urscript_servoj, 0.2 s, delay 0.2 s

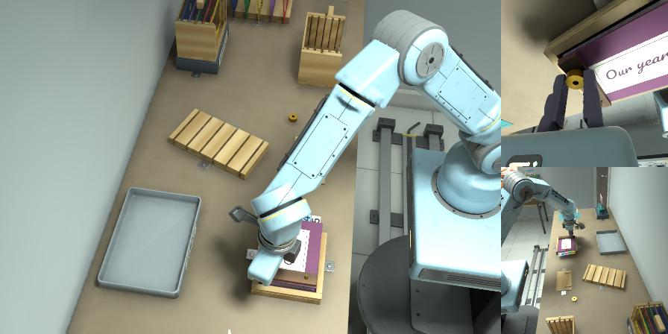R joints -21 38 23 99 -34 55 -123, 479 313 866, 0 0 -100, -31 -95 0, 20. Torso joints 443. Camera 474 866 1859, 7 -62 -78, -99 -14 3
servoj([-0.3619, 0.6597, 0.4091, 1.7348, -0.5945, 0.9564, -2.1497])
rq_move(186)
set_torso([0.443])

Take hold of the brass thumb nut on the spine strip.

servoj([-0.4445, 0.6421, 0.3007, 1.7371, -0.4960, 0.9350, -1.7401])
rq_move(255)
